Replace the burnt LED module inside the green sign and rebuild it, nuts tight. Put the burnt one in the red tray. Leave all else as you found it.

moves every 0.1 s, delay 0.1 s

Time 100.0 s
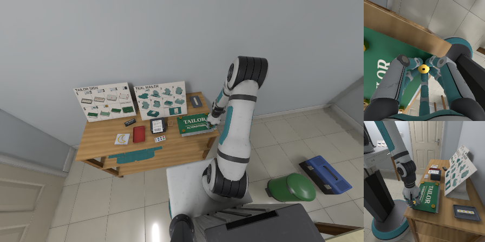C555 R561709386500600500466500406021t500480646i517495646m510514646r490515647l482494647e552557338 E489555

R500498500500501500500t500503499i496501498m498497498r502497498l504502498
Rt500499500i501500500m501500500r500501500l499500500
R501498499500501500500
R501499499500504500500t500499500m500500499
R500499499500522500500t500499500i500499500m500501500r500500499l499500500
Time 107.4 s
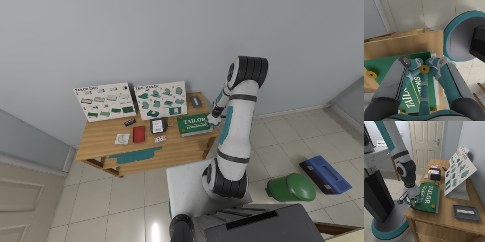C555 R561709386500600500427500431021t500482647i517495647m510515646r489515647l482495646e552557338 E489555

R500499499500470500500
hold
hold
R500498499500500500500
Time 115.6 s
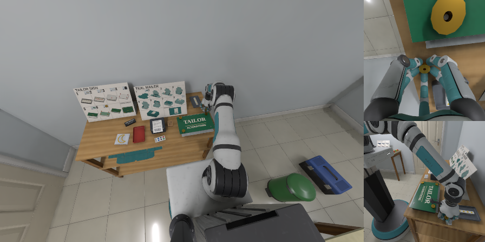C555 R557723442500600500436500577025t500480647i519494647m512516647r488516647l481494647e549600359 E489555

R500469499500510500500t500494499i507498499m504506499r496506499l493498499
R500461498500514500500t500491500i509497500m505508500r495508500l491497500
R500462498500520500500t500492500i508497500m505507500r495507500l492497500
R500470495500526501500r497504500
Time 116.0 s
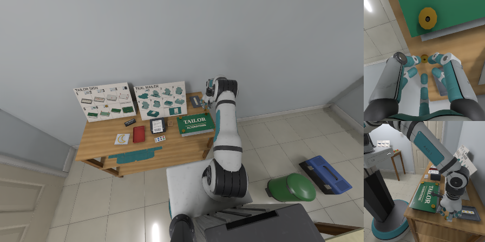C555 R557708442500600500455500589042t500472647i527491647m517524646r483523647l473491647e548589356 E489555

R499482492500537501500
R499492489500547500500t500499500
R499498487499552500500l499500500
R499499487500553500500
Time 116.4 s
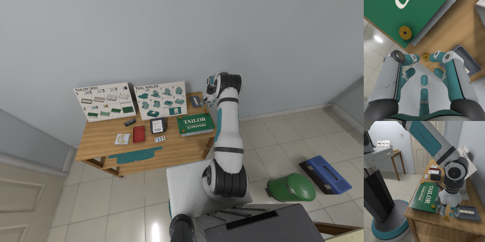C555 R557703438500600501508499600046t500469647i530490647m519525646r482525647l471490647e548583354 E489555

R499500487500553500500
R498499487500553500500
R498499487500553500500
R499499487500552500500
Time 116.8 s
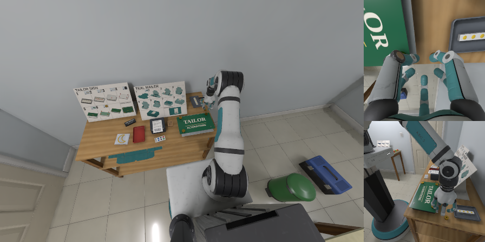C555 R556703433500600500577499563046t500469647i530490647m519526646r482525647l471490647e548578353 E489555

R499500487500552500500
R499499487500553500500
R498499487500553500500
R499499487500553500500
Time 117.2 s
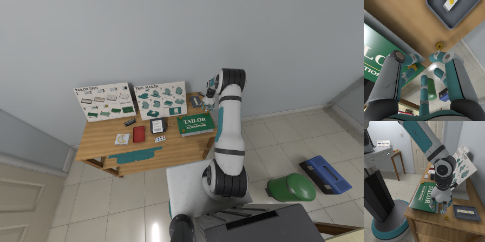C555 R555703427501600500598499479046t500469647i530490647m519526646r482525647l470490647e547574350 E489555

R499499488500553500500
R499499487500553500500
R498500487500552500500
R498499488501551500500
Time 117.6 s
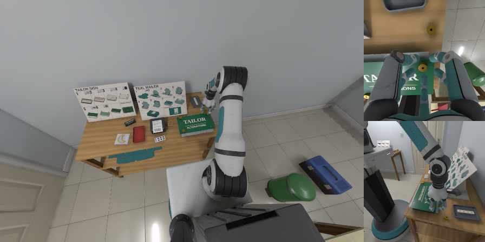C555 R555703422500600500554499416046t500469647i530490647m519526646r482525647l470490647e547570348 E489555

R499499489500544500500
R500499492500533500500
R500499496500518500500
hold
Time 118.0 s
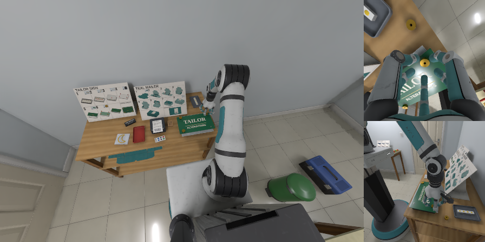C555 R554703419500600500507500400047t500469647i530490647m519526646r482525647l470490647e547568347 E489555

hold
R500499499500500500500
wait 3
R501503498500499500500t500504500i496502500m498497500r503497500l503501500
R501506498t500505500i495502500m497496500r503496500l505502500
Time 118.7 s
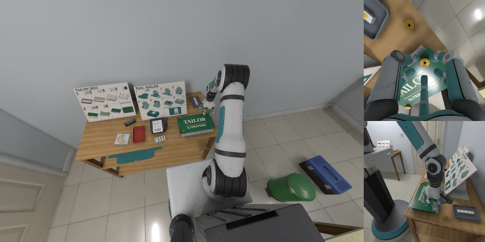C555 R554703419500600500506500400047t500469647i530490647m519526646r482525647l470490647e547568347 E489555

R501507499500498500500t500505500i494502500r503496500
R501506499t500505500i494502500m497496500r503495500l505502500
R501506498500498500500t500505500i494502500m497496500r503495500l505502500
R501506498t500505500i494502500m497496500r503495500l505501500
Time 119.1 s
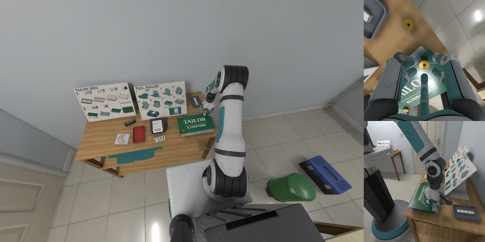C555 R554707418500600499509499400034t500476647i523493647m515521647r485520647l476492647e547570348 E489555

R501506499501499500500t500505500i494502500m497496500r504495500l505501500
R500506499501498501500t500505500i494502500m497496500r504495500l505502500
R500504498t500499500i494502499m497496500r504495499l505502500
R500502498500495500500i498500499m497496500r501499499l501500499
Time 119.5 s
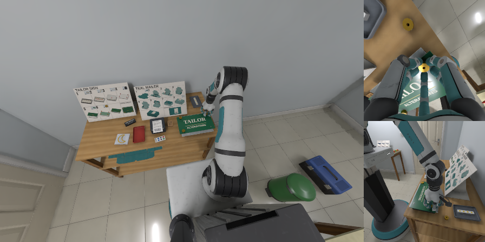C555 R555709419500600500512500401024t500480647i518494648m512516647r489515648l481494647e548572349 E489555

R500501498500477500500t500499499m497495500
R500501498500457500500t500505498i493502496m498497498r504496497l506502497
R500500499500448500500t500509496i487503494m496494495r507492495l510505495
R500499499500447500500t500512495i483504492m494491493r509488493l514506493
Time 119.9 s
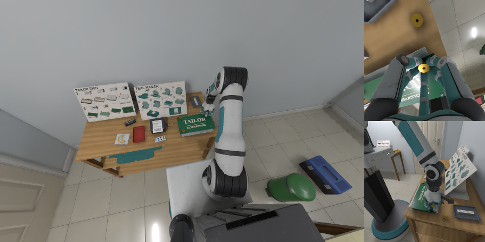C555 R555710418500600500552500415021t500479647i518495648m510514647r489514647l482493647e547572349 E489555

R500499499500447500500i483503492
R500499498500447500500t500508497l510505495
R500499498500447500500r506491495
R500499498500447500500i485501492
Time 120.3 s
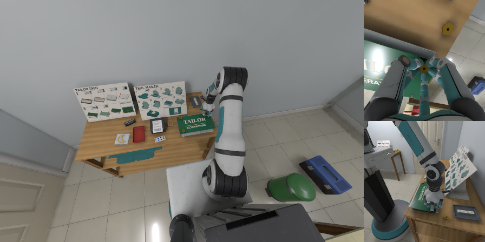C555 R555710418500600500598500478017t500482646i517496647m509513645r492513646l484494646e547572349 E489555

R500499498500446500500i484501492m495491495r506490494
R500499498500446500500
R500500498500447500500
R500500498500447500500
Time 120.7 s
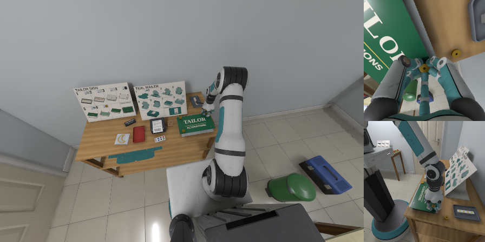C555 R555709419500600500589500546019t500482647i518496648m510514646r491514647l483494647e547572349 E489555

R500500497500447500500t500509495i482501491m494490493r506487493
R500500497499447499500
R500500497499447499500
R500500497500447500500
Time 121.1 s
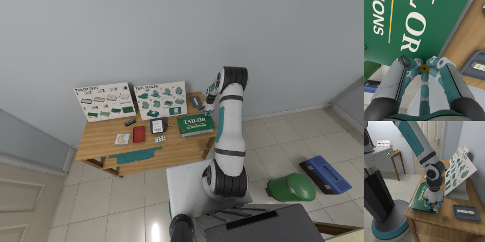C555 R555709419501600500519500598020t500482646i518496648m511515646r491515647l483495647e547572349 E489555

R500500497500447500500
R500500497499446500500
R500500497499446500500
R501500497500447500500i482499490m495489494r506486492l512506493
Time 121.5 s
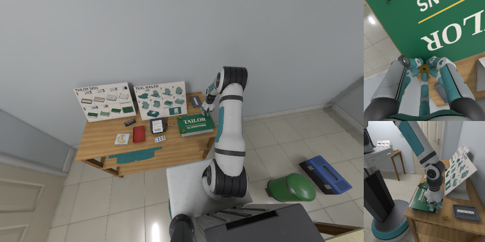C555 R554709419500600500451500587020t500482646i518496648m510515646r490515647l483495647e547572349 E489555

R501500497500447500500
R501500497500447500500
R501499497500447500500
R501499498500447500500
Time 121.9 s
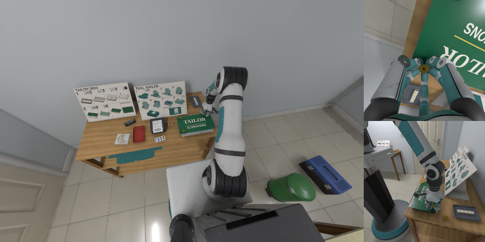C555 R554709419500600501401500516020t500481647i517496647m510514646r490514647l482495647e548571349 E489555

R501500498499447499500i483500491m496490495
R501499498500447499500
R501499498500447500500
R501499498500447500500
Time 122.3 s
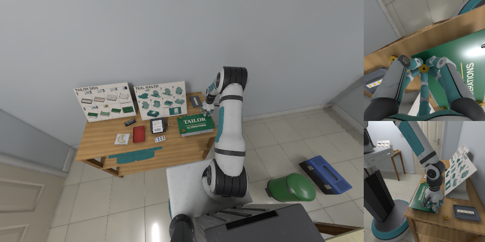C555 R554709418500600500414500448020t500481647i517495647m510514646r490514647l482494647e547572349 E489555

R501499498500447500500
R501499498500460500500
R501499499500482500500i482499491m496492496r506488493l513507493
hold
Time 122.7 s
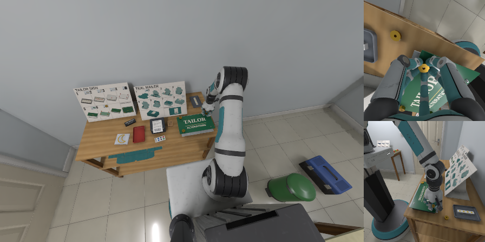C555 R554709418500600500470500405020t500481647i517495648m510514646r490514647l482494647e547572349 E489555

hold
Rt500507497i487501494m497494497r504491495l509505495
R501500499500501500500t500502499i496500499m499498499r501497499l503501499
R501500499500502500500t500499500i501500500m500501500r500501500l499500500
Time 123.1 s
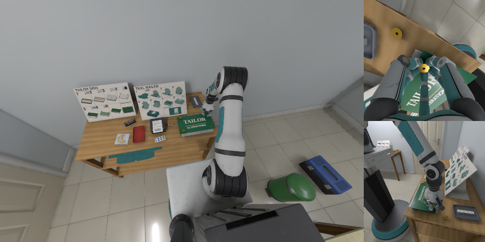C555 R554709418500600500473500404020t500480647i518495648m510514646r490514647l482494647e548572349 E489555

R501500499500505500500
R501500499500522500500t500499500m501501500r499500500l499500500
R501500499500541500500i501499500r499500500
R500499499500550500500t500497499i503499499m502503499r497502499l497499499
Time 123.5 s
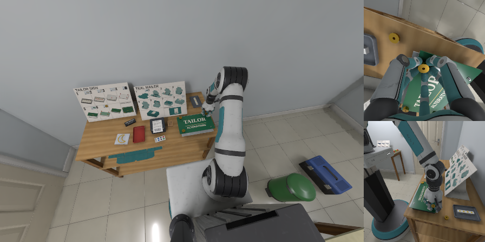C555 R555709418500600500443500418024t500478647i519494648m511515646r489516648l479494648e548572349 E489555

R500499499500551500500t500494499i507497499m504505500r494506499l494497499
R500499499500551500500t500496499i506498499r495506499
R500499499500551500500t500498500m503504501r497504500l497499500
R500499500500551500500r500501500
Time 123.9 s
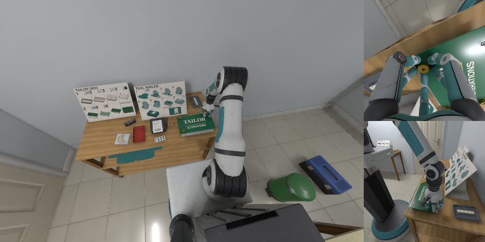C555 R555710418500600500402500480036t500474646i525492647m515520646r484521646l474492647e547572349 E489555

R501499500500551500500l501500500
R501499499500551500500l501500500
R500499499500551500500
R500499499500551500500i499500500
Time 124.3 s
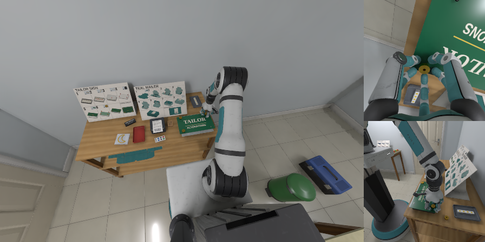C555 R555709418500600500416500554037t500473646i525492647m515521647r485521646l475492647e547572349 E489555

R500499499500551500500
R500499499500551500500
R500499499500551501500
R500499499500551501500
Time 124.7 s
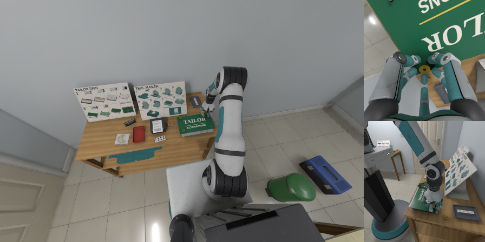C555 R554709418500600500468500595037t500473646i525492647m515521647r485521646l475492647e547572349 E489555

R501499499500551500500
R501499499500551500500
R500499499500551500500
R500499499500551500500
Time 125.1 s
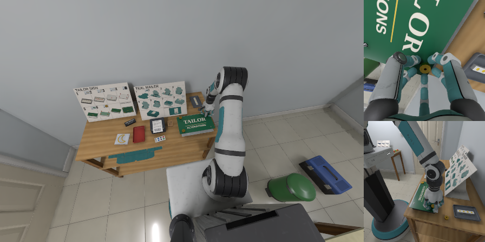C555 R555709418500600500552500586037t500473646i524492647m515521647r485521646l475492647e547572349 E489555

R500499499500551500500
R500499499500552500500
R501499499500553500500
R501499499500554500500
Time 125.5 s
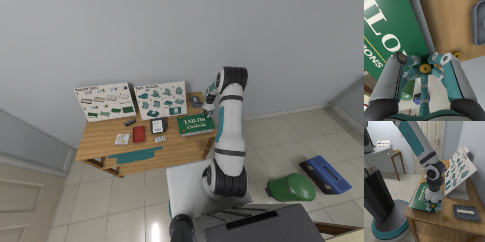C555 R554709418500600499594500534037t500473646i524492647m515521647r485521646l475492647e547572349 E489555

R500499499500554500500
R500499499500553500500
R500499499500553500500
R500499499500553499500
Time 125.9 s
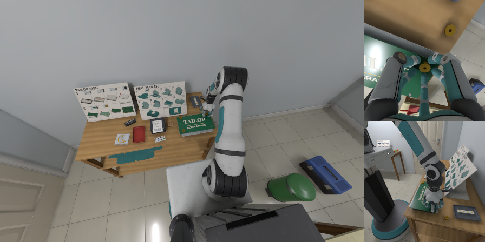C555 R555709418500600499590500456037t500473646i524492647m515521647r485521646l475492647e548572349 E489555

R500499499500554499500
R500499500501554500500
R501499499501553500500
R501499499500537500500
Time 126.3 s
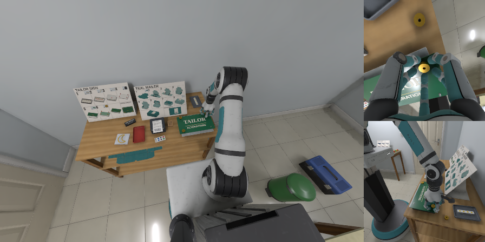C555 R555709418500600500530500404037t500473646i524492647m515521647r485521646l475492647e547572349 E489555

R500499499500516500500
hold
hold
R500499499500499500500i499500500l501500500
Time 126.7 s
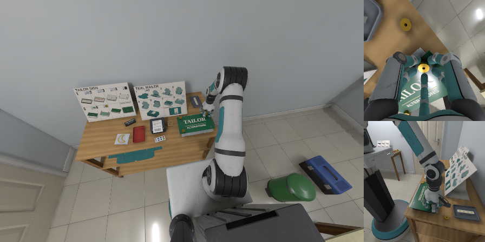C555 R555709418500600500506500400037t500473646i524492647m515521647r485521646l475492647e547572349 E489555

R500499500500498500500t500504500i496501500m497497500r502497500l504501500
R500499500500498500500t500505500i495502500m497496500l505502500
R500500499500498500500t500505500i495502500m497496500r503496500l505502500
R500500499500498500500t500505500i495502500m497496500r503496500l505502500
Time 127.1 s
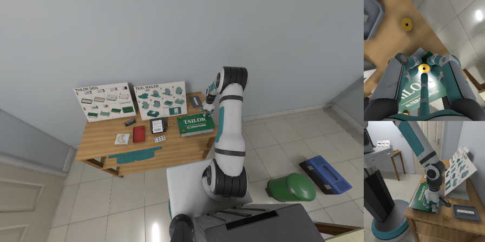C555 R554709418500600500508500400030t500477647i521493647m513518647r486519646l479493647e547572349 E489555

R501499499500495500500t500505500i495502500m497496500r503496500l505502500
R501499499500478500500t500499500i499500500m497496500r503496500l505502500
R500499499500459500500m497495499r503496500l501500499
R500499499500451500500t500505498i494501497m498496498r502497498l506502497
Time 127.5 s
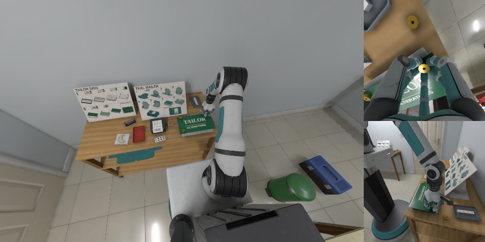C555 R555709419500600500531500405023t500479647i519495648m511515647r489515647l482494648e547572349 E489555

R500499499500449500500t500509497i489503495m495493495r505494496l510504495
R500499499500449500500t500511495i484504492m492489492r507491493l514506492
R500499499500449500500
R500499499500449500500
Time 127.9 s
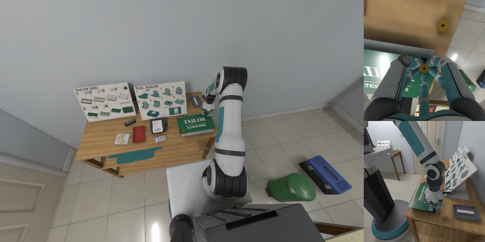C555 R554709418500600500592500462020t500481646i518496647m510515647r489514646l483494647e547572349 E489555

R500499499500449500500r507491494
R500499499500449501500m493489493l512505493
R500499499500449501500
R500499498500449500500
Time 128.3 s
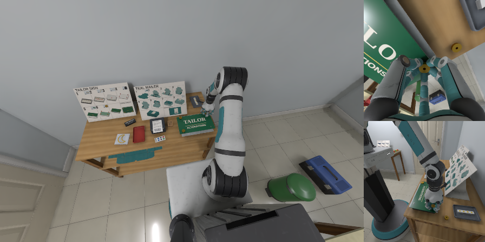C555 R554709419500600500593500537020t500482646i518496647m510515647r489514646l483494647e547572349 E489555

R500499498500449500500
R500499498500449500500
R500499498500449500500
R500499498500449500500
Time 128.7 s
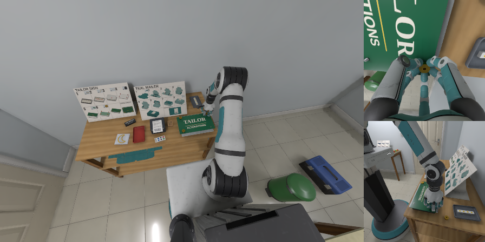C555 R555709419500600500550500587021t500482646i518496647m510515647r489515646l483494647e547572349 E489555

R500499498500448500500t500508496i485501492r507491494l512506493
R500498498500447500500
R500498498500447500500
R500499498500447500500
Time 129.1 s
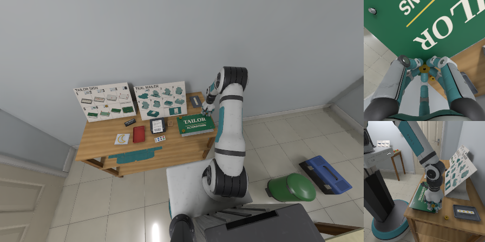C555 R554709419499600500465500594021t500482646i518496647m510515647r489515646l483495647e548572349 E489555

R500499498500446499500
R500498498500446499500
R500498498500447500500
R500499498500447500500
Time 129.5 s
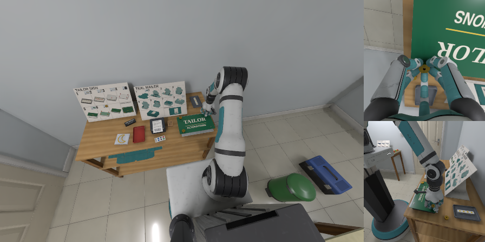C555 R554709419500600500412500548021t500482646i518496647m510515647r489515646l483495647e547572349 E489555

R500498498500446500500i486502493r509490493l513506493
R500498498500446500500
R501499498500447500500
R501498498500447499500
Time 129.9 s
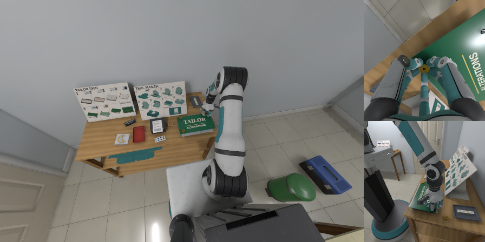C555 R554709419500600500408500461021t500482646i518496647m509515646r489515646l482494647e547572349 E489555

R500498498500446499500
R500498498500446500500
R501498498500449500500r508491494l513507492
R501498498500467500500
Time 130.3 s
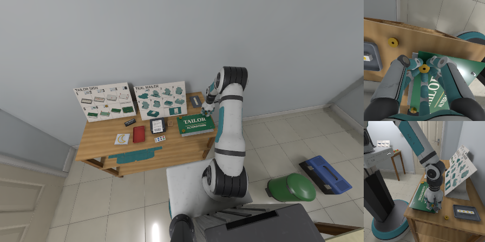C555 R554709418500600500463500407020t500481646i518496647m510515646r490515646l483494647e547572349 E489555

R501498499500487500500
hold
hold
R500499498500502500500t500507497i489502495m495491495r506493495l510506494
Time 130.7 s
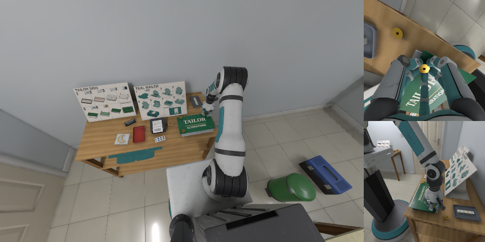C555 R555709419500600500475500403020t500481646i518496647m510515646r490515646l483495647e547572349 E489555

Rt500503499i496501498m498497498r502497498l504502498
R501498499500502500500t500499500i500500499m500501500r499500500l499500500
R501499499500506500500i501500500r500501500
R501499499500524500500m500501500r500501500
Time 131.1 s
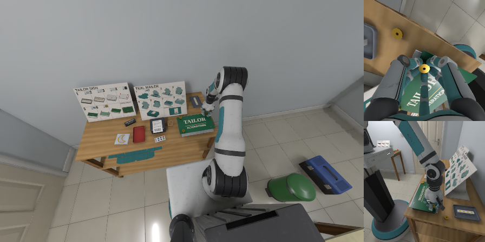C555 R555709419500600500470500405024t500480647i519495647m511516647r488516647l481494647e547572349 E489555

R500499499500543500500t500499500i501500500m500501500l499500500
R500499499500552500500t500498500i502499500m502502500r498502500l498499500
R500499499500553500500t500494499i506498499m504505499r496504499l494497499
R501499499500553500500i505497500m504504500r496504500
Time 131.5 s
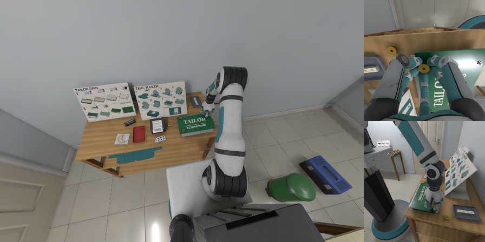C555 R554709419500600500421500439027t500478647i521495647m511517647r488517646l479494647e547572349 E489555

R501499499500554500500t500497500l496498499
R500499499500554500500l499499500
R500499499500553500500
R500499499500553500500
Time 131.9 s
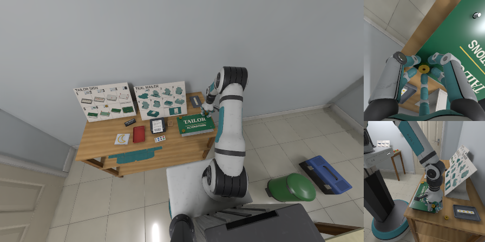C555 R554709418500600500401500515036t500474647i525493647m515521647r485520646l475492646e547572349 E489555

R500499499500554500500
R500499499500553500500
R500499500500552500500
R501499500500551500500
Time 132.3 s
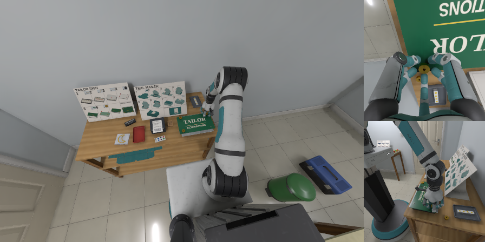C555 R554709419500600500450501587036t500474647i525492647m515521647r485520646l475492646e547572349 E489555

R501499499501551500500
R500499499501551500500
R500499499500551501500
R500499499500551501500
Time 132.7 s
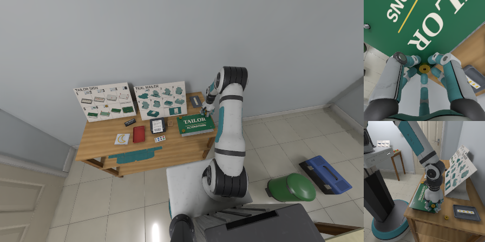C555 R554709419500600500525500597036t500474647i525492647m515521647r485520646l475492646e547572349 E489555

R501499499500551500500
R500499499500551500500
R500499499500551500500
R500499499500551500500
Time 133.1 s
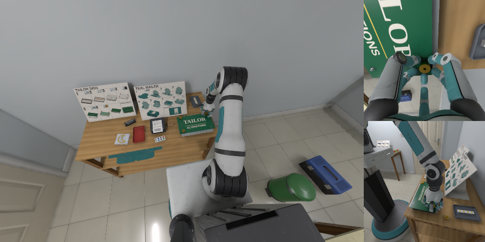C555 R554709419500600500580500560036t500474647i525492647m515521647r485520646l475492646e547572349 E489555

R501499499500551500500
R501499499500551500500
R500499499500551500500
R500499499500551500500
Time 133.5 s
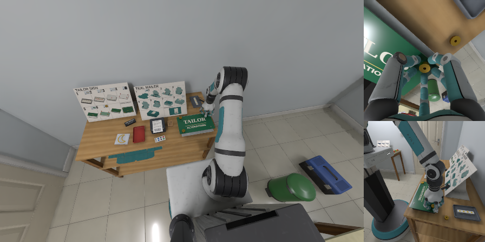C555 R555709419500600500598500478036t500474647i525492647m515521647r485520646l475492646e547572349 E489555

R500499499500551500500
R500499499500551500500
R500499499501551500500
R500499499500551500500
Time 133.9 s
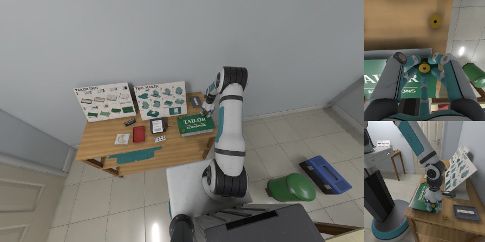C555 R554709418500600500563500422036t500474647i525492647m515521647r485520646l475492646e547572349 E489555

R501499499500550500500
R501499499500535500500
R500499499500515500500
hold
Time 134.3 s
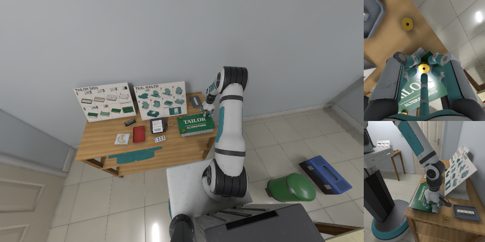C555 R554709418500600500507500400036t500474647i525492647m515521647r485520646l475492646e547572349 E489555

hold
Rt500501500i498500500m500499500
R501499499500499499500t500504500i495501500m498496500r502497500l504501500
R501499499500498499500t500505500i494501500m497496500r503497500l504502500
R500499499500498500500t500505500i494502500m497496500r503496500l504502500
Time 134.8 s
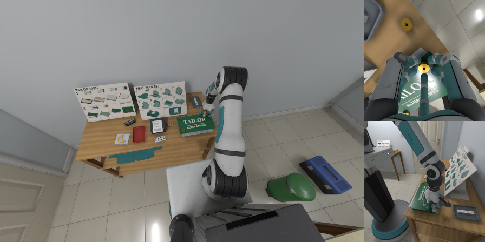C555 R555709418501600500508500400032t500476647i522493647m514519647r486519646l477492647e547572349 E489555

R500499499500498500500t500505500i494502499m497496500r503496500l505502500
R500500499500495500500t500501500i494502499m497496500r503496500l505501500
R500500499500478500500i499500499m497495500r503496500l505501500
R500499499500459500500t500502499i497501499m499498499r501499499l502501499
